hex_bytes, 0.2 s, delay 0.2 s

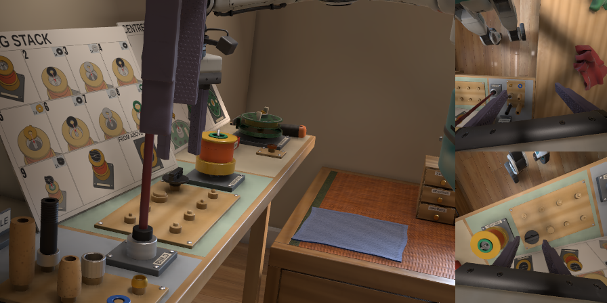R -55 299 1102, 1 100 0, -72 0 -69, 60. L -38 114 577, 0 100 0, -11 0 -99, 128. Base. Camera 380, 3 26 97, 99 -10 0

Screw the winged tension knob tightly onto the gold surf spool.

80180782680480381087C800800800800800800000800800800
